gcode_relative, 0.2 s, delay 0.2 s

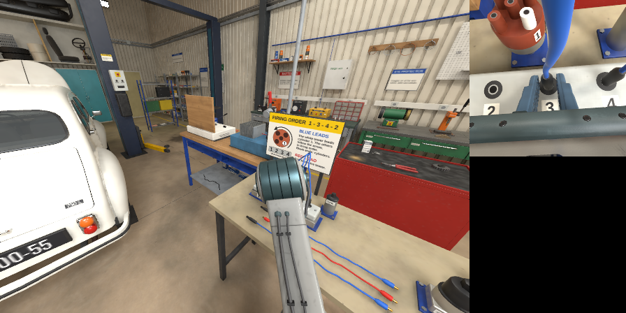R 680 -192 104, 50 -50 -71, -71 -71 0, 23. Base. Camera 15 147 655, 90 -3 -43, -4 -100 0

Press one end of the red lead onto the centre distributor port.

G91 G1 X-8.1 Y7.9 Z13.2
